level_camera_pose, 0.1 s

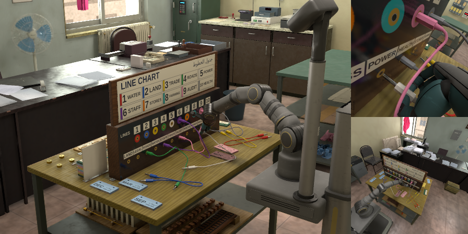R 135 877 2297, -35 92 18, 48 1 88, 1, tips 17 30 90, 15 49 92, 5 37 53. Base. Camera 942, 0 32 95, 100 1 0
R534719824465592518548501588001t500500500i500500500m500500500 B500500500

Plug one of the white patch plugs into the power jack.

R532719825465592519548500588000t502525482i507473477
